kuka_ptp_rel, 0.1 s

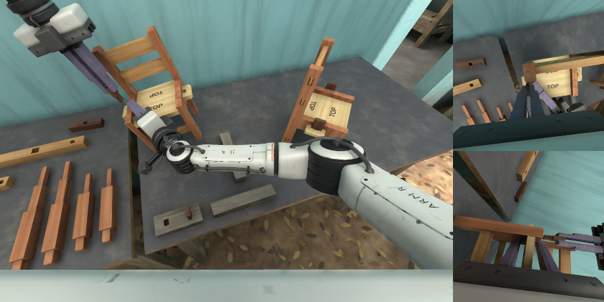R joints 61 -6 -96 70 -30 -39 -3, 572 268 136, 74 66 -13, -5 25 97, 39. L joints 112 45 -114 67 -60 82 28, 572 310 218, 4 -24 -97, 18 -95 24, 9. Torso joints 386. Base. Head 0 54. Camera 144 0 525, 58 0 -81, 0 -100 0

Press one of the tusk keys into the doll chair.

R: GRIP(29.4)
L: GRIP(0.3)
